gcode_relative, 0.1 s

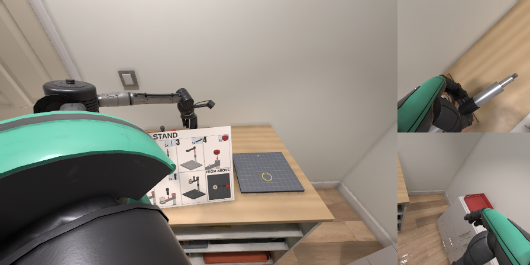R 386 -299 388, 0 0 -100, 100 0 0, 96, tips 15 -12 123, 21 106 124, 4 106 125, -13 107 122, -28 104 102. L 402 554 133, -18 -18 -97, -66 -71 26, 19, tips 15 -26 124, 23 -61 126, 6 -61 125, -10 -42 56, -22 -41 51. Base. Head 52 36. Camera 77 69 593, 47 63 -61, 78 -62 -4

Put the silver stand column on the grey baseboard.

T2 G91 G1 X18.3 Y-16.7 Z4.7 A0.2 B-0.4 C-0.9 S4.4
